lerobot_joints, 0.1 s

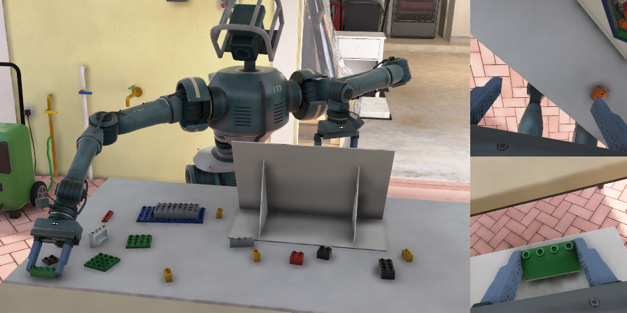R joints 81 73 -102 52 -96 22 21, 552 -735 22, 67 -40 -62, -51 -86 0, 63. L joints 117 41 -104 115 -70 85 -109, 389 138 140, -1 -1 -100, 0 -100 1, 110. Torso joints 223. Base. Camera 1867 -757 737, -88 34 -33, 36 93 1
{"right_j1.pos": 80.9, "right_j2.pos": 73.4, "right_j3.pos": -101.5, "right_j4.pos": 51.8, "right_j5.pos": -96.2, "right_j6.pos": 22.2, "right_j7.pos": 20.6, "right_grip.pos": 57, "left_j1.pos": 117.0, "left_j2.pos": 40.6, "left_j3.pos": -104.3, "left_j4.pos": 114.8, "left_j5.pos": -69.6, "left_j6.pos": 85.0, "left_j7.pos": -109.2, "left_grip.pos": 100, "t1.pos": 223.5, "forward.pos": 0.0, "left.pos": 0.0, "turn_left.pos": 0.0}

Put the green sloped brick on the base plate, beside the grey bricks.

{"right_j1.pos": 84.4, "right_j2.pos": 77.2, "right_j3.pos": -99.2, "right_j4.pos": 56.1, "right_j5.pos": -94.9, "right_j6.pos": 26.3, "right_j7.pos": 15.0, "right_grip.pos": 48, "left_j1.pos": 117.1, "left_j2.pos": 40.6, "left_j3.pos": -104.3, "left_j4.pos": 114.9, "left_j5.pos": -69.6, "left_j6.pos": 85.0, "left_j7.pos": -109.2, "left_grip.pos": 100, "t1.pos": 223.5, "forward.pos": -0.1, "left.pos": 0.0, "turn_left.pos": 0.0}
